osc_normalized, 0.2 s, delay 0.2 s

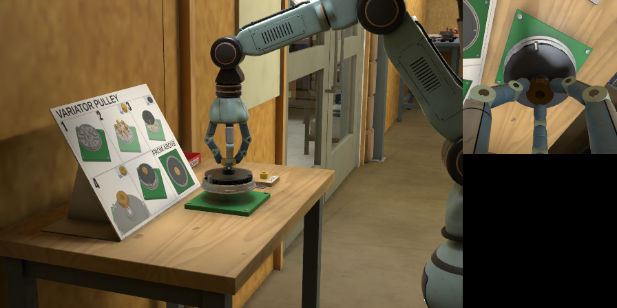R 495 108 110, 0 0 -100, -100 5 0, 29, tips 0 -23 147, 20 12 146, -19 12 146. Base. Camera -123 1498 486, 39 -89 -23, -92 -40 0

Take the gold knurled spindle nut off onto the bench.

[0.000, 0.000, 0.015, 0.000, 0.000, 0.000, 0.79, 0.000, 0.000, 0.000, 0.000, 0.000, 0.000, 0.000, 0.000, 0.000, 0.000, 0.000, 0.000]
